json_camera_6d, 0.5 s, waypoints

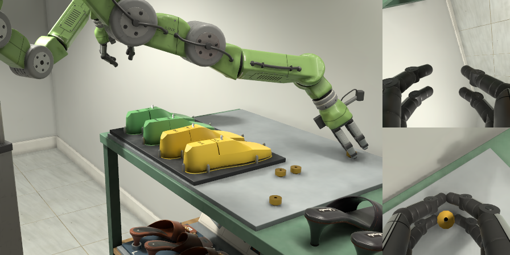R 440 55 1310, 58 78 24, 0 29 -96, 0, tips 18 -6 146, 18 7 146, -18 18 146, -18 -20 146. L -246 -247 1733, 29 68 68, -90 43 -3, 39, tips 18 28 146, 18 -27 147, -18 -28 147, -18 28 146. Base. Camera 474, 0 -96 -29
{"right": {"position": [0.440, 0.055, 1.310], "rotation": [0.817, -0.552, -0.168, 0.001, 0.292, -0.957], "gripper": 0.000, "thumb": [0.018, -0.006, 0.146], "index": [0.018, 0.007, 0.146], "middle": [-0.018, 0.018, 0.146], "ring": [-0.018, -0.020, 0.146]}, "left": {"position": [-0.246, -0.247, 1.733], "rotation": [0.309, 0.601, -0.737, -0.904, 0.426, -0.032], "gripper": 0.039, "thumb": [0.018, 0.028, 0.146], "index": [0.018, -0.027, 0.147], "middle": [-0.018, -0.028, 0.147], "ring": [-0.018, 0.028, 0.146]}, "base": [0.000, 0.000, 0.000]}

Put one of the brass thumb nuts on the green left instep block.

{"right": {"position": [0.425, 0.026, 1.309], "rotation": [0.818, -0.559, -0.139, 0.036, 0.291, -0.956], "gripper": 0.000, "thumb": [0.018, -0.004, 0.145], "index": [0.018, 0.004, 0.145], "middle": [-0.018, 0.014, 0.145], "ring": [-0.018, -0.015, 0.145]}, "left": {"position": [-0.245, -0.247, 1.733], "rotation": [0.309, 0.601, -0.737, -0.904, 0.425, -0.032], "gripper": 0.040, "thumb": [0.018, 0.028, 0.147], "index": [0.018, -0.028, 0.147], "middle": [-0.018, -0.028, 0.147], "ring": [-0.018, 0.028, 0.147]}, "base": [0.000, 0.000, 0.000]}
